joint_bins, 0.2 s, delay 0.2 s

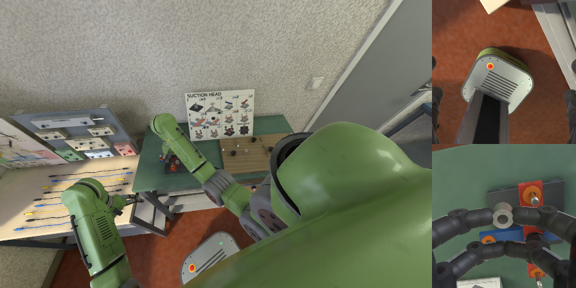R joints -11 2 54 62 105 165 63, 524 -110 115, -1 -1 -100, 60 80 -1, 12, tips 18 -14 130, 18 13 130, -18 6 130, -18 -6 130. L joints -1 -31 74 68 123 144 -117, 435 191 70, 0 0 -100, 48 -88 0, 126, tips 18 74 147, 18 -74 147, -18 -74 147, -18 74 147. Torso joints 754. Base. Head -35 52. Camera 95 -43 744, 51 -36 -79, -57 -82 0

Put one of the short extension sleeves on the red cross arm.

127 132 121 130 131 125 133 0 128 128 128 128 128 128 128 128 128 128 128 128 128 128 128 128 128 128 128 255 128 128 128 128 128 128 128 128 128 128 128 128 128 128 128 128 128 128
